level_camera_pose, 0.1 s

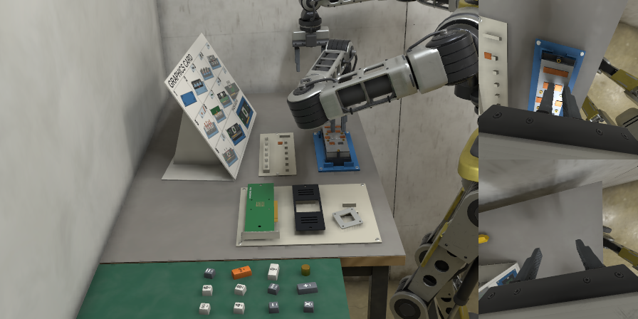R 184 602 1760, 0 100 0, 100 0 -4, 67. L 222 665 1438, 0 100 0, 100 0 -5, 17. Base. Camera 722, -3 46 89, 100 7 0
R546650690500600500600500496067 L556666610500600500600500495017 B500500500

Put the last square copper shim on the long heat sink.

L555662610500600500600500494017
